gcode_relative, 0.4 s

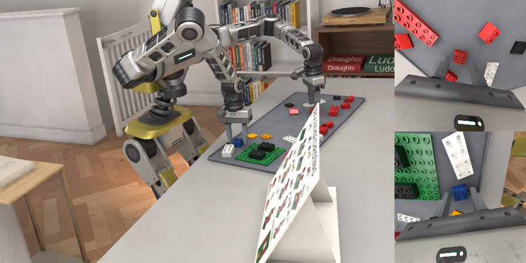R 312 -2 29, 0 0 -100, -96 -28 0, 46. L 433 364 53, 0 0 -100, -75 66 0, 46. Base. Camera 1234 -1235 717, -62 69 -38, 77 62 -13

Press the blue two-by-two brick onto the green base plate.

T1 G91 G1 X0.0 Y-0.2 Z-2.5
